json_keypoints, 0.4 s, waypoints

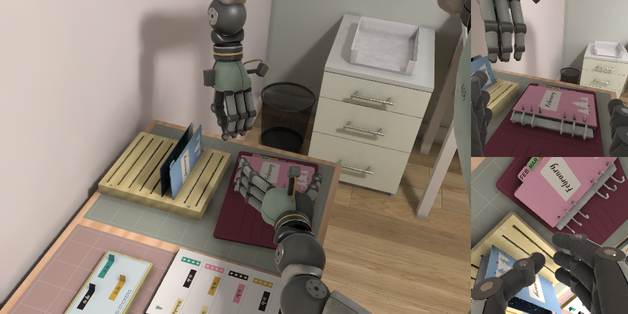R 511 -205 124, -14 30 -94, -73 61 31, 8, tips 0 -14 145, 23 12 147, 0 12 147, -23 12 147. L 388 -98 110, 26 -95 -16, -96 -25 -8, 126, tips 0 76 145, 23 -74 147, 0 -74 147, -23 -74 147. Base. Camera 352 633 747, 13 -76 -63, -98 -21 6
{"right": {"points": [528.1, -241.4, 237.1, 521.1, -213.6, 119.7, 500.5, -196.5, 128.3], "thumb": [0.0, -13.9, 144.6], "index": [23.0, 12.0, 146.7], "middle": [0.0, 11.9, 146.8], "ring": [-23.0, 12.4, 147.0]}, "left": {"points": [356.2, 16.1, 128.8, 317.1, -116.6, 104.4, 458.0, -79.9, 116.1], "thumb": [0.0, 75.7, 144.9], "index": [23.0, -74.1, 146.5], "middle": [0.0, -74.1, 146.5], "ring": [-23.0, -74.1, 146.5]}, "base": [0.0, 0.0, 0.000]}

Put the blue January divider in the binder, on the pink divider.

{"right": {"points": [582.5, -172.6, 261.4, 586.2, -165.1, 140.8, 559.9, -156.5, 143.8], "thumb": [0.0, -13.8, 144.7], "index": [23.0, 12.1, 146.7], "middle": [0.0, 12.1, 146.8], "ring": [-23.0, 12.5, 147.0]}, "left": {"points": [356.1, 16.8, 128.8, 316.9, -115.9, 104.5, 457.9, -79.3, 116.1]}, "base": [-0.1, -0.1, 0.000]}
